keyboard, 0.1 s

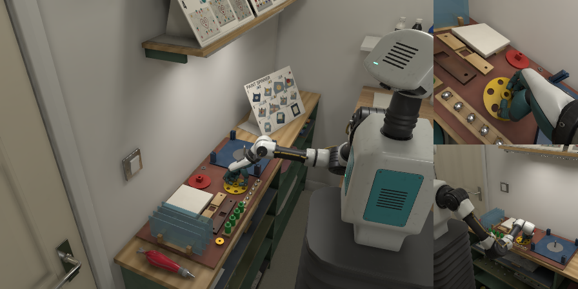R 72 954 1156, -6 96 -27, -98 0 20, 14, tips 17 26 106, 17 67 107, 6 44 75, -10 40 66, -22 39 60. Base. Camera 970, -1 54 84, 100 1 0

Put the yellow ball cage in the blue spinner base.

> x3 thumb 0 -1 -1 middle 0 0 -1 ring 0 0 -1 little 1 0 -1
